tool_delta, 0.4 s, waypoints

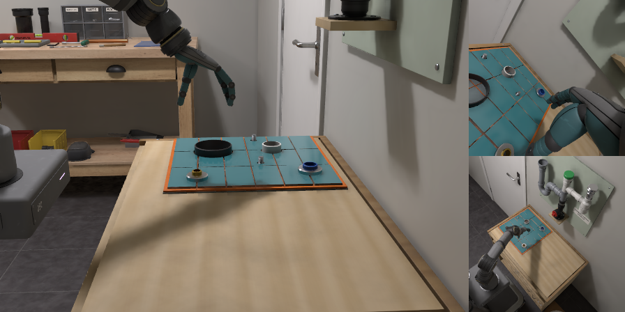R -60 221 1035, 1 100 -1, 100 -1 8, 81, tips 13 -10 103, 18 89 104, 3 89 105. Base. Camera 406, 0 31 95, 100 0 0

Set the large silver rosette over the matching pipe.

R500482494501500500500t500501500i500500500m500499500 B500500500
